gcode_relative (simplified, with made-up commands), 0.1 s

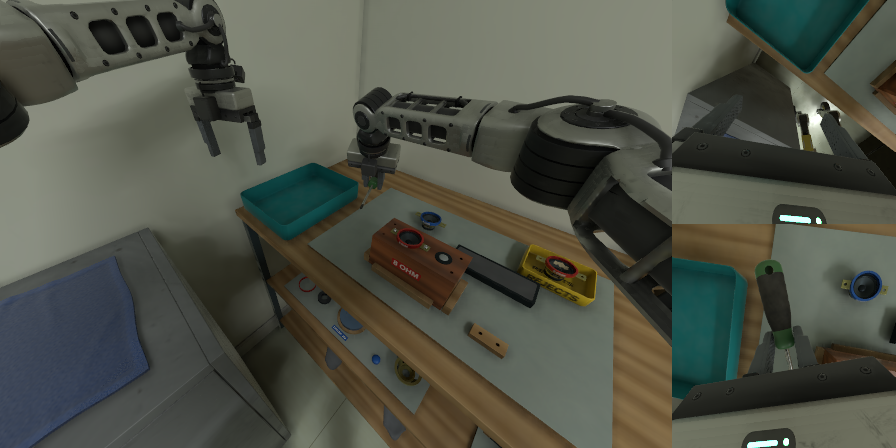R 651 -94 995, 35 -14 -92, -36 -93 0, 26. L 581 214 1103, 0 0 -100, -35 -93 0, 110. Base. Head 0 40. Camera 125 1 1294, 77 1 -64, 1 -100 0

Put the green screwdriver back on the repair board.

T1 G91 G1 X0.0 Y0.0 Z0.0 A0.0 B0.0 C0.0 S16.5
